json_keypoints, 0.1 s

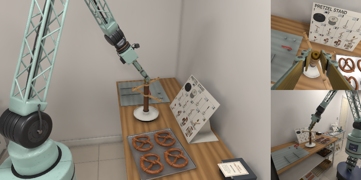R 552 -562 316, 6 -56 -82, -99 -11 0, 31. Base. Camera -647 -336 862, 88 -11 -47, -14 -99 -2
{"arm": {"points": [544.4, -494.5, 414.9, 577.0, -559.4, 316.0, 526.5, -564.9, 316.0]}, "base": [0.0, 0.0, 0.000]}

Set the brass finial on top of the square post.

{"arm": {"points": [544.1, -494.5, 409.4, 572.5, -559.7, 310.5, 531.0, -564.3, 310.4]}, "base": [0.2, 0.0, 0.000]}
